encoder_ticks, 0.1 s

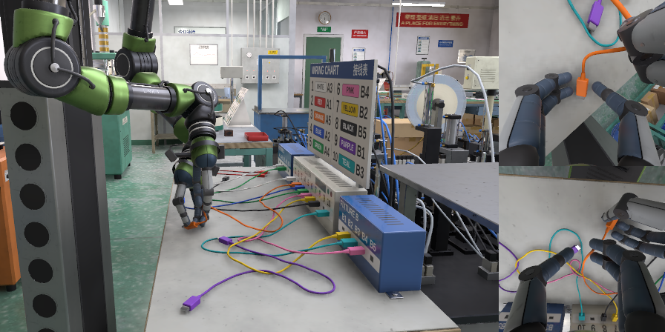R joints -52 -17 100 -36 -103 -64, 274 -78 90, 0 0 -100, -39 92 0, 23, tips 0 -20 145, 12 19 147, -12 19 146. L joints -32 -24 84 78 -56 47, 228 -23 26, 19 -46 -87, -37 -85 37, 28, tips 0 24 145, 12 -23 147, -12 -20 146. Torso joints 816. Base. Camera 497 -981 383, -13 97 -22, 99 13 0
1462,1860,3190,1642,880,1323,23,0,-20,145,12,19,147,-12,19,146,1686,1772,3000,2936,1408,2588,28,0,24,145,12,-23,147,-12,-20,146,816,0,0,2048

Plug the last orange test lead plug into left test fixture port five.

1462,1860,3190,1642,880,1323,23,0,-21,145,12,19,147,-12,20,146,1689,1774,2990,2946,1406,2569,33,0,24,145,12,-23,146,-12,-30,149,816,0,0,2048
